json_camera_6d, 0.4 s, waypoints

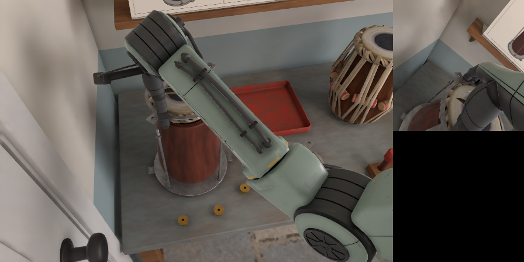R -72 -76 693, 8 61 79, -13 -78 61, 115, tips 23 -17 144, 26 126 145, 6 136 143, -16 141 136. Base. Camera 795, -3 -61 -79
{"arm": {"position": [-0.072, -0.076, 0.693], "rotation": [-0.989, 0.150, -0.013, -0.126, -0.781, 0.612], "gripper": 0.115, "thumb": [0.023, -0.017, 0.144], "index": [0.026, 0.126, 0.145], "middle": [0.006, 0.136, 0.143], "ring": [-0.016, 0.141, 0.136]}, "base": [0.000, 0.000, 0.000]}

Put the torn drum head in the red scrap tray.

{"arm": {"position": [-0.019, -0.101, 0.693], "rotation": [-0.989, 0.150, -0.015, -0.128, -0.782, 0.610], "gripper": 0.115, "thumb": [0.018, 0.028, 0.150], "index": [0.026, 0.103, 0.149], "middle": [0.005, 0.119, 0.146], "ring": [-0.016, 0.134, 0.139]}, "base": [0.000, 0.000, 0.000]}
